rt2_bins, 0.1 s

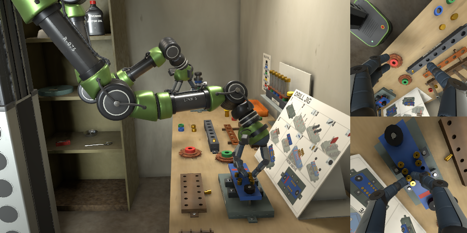R 648 -164 84, -7 -11 -99, -88 47 1, 17, tips 0 -11 145, 12 12 147, -12 34 146. L 482 297 201, 0 0 -100, 77 64 0, 78, tips 0 48 146, 12 -47 147, -12 -47 147. Base. Camera 410 -1038 531, 2 96 -29, 100 -3 -4

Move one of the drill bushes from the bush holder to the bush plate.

0 128 128 128 128 128 128 253 128 128 128 128 128 128 128 128 128 128 128 128 128 128 128 96 128 128 128 128 128 128 128 128 128 128 128 128
